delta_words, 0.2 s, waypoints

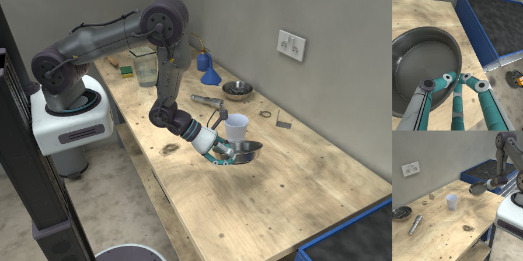R 81 538 611, 78 61 -13, -25 10 -96, 0, tips 0 -9 123, 2 1 121, -5 3 121. Camera 711, -2 58 81, 100 3 0

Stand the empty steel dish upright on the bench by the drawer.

R left 40 down 80 near 50 tipaway 17 cw 22 tipleft 2 open 33t500526482i474485472m527485474
